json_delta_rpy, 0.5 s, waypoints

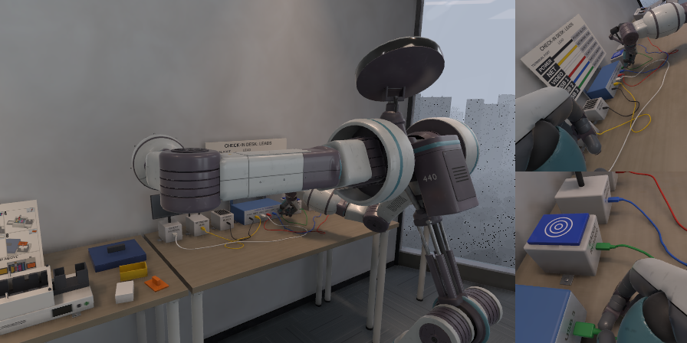R 907 -206 833, 59 29 -75, -4 -92 -39, 0, tips 22 51 133, 28 68 135, 9 56 80. L 594 493 1087, 14 -10 -98, -60 78 -17, 9, tips 24 -38 133, 26 -80 135, 9 -54 93. Base. Camera -509 935 1425, 81 -56 -18, -57 -82 0

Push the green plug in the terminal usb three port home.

{"right": {"position": {"x": 0.5, "y": -0.2, "z": 0.2}, "rotation": {"roll": 0.0, "pitch": 0.1, "yaw": 0.1}, "grip": 0.09, "thumb": {"thumb_x": 1.8, "thumb_y": -15.5, "thumb_z": 0.8}, "index": {"index_x": -1.6, "index_y": 12.6, "index_z": 0.6}, "middle": {"middle_x": 0.0, "middle_y": -1.1, "middle_z": 12.6}}, "left": {"position": {"x": 0.7, "y": -0.1, "z": -0.4}, "thumb": {"thumb_x": 0.1, "thumb_y": 0.5, "thumb_z": 0.2}, "index": {"index_x": -0.6, "index_y": -0.4, "index_z": -0.1}, "middle": {"middle_x": 0.0, "middle_y": 0.0, "middle_z": 0.1}}}
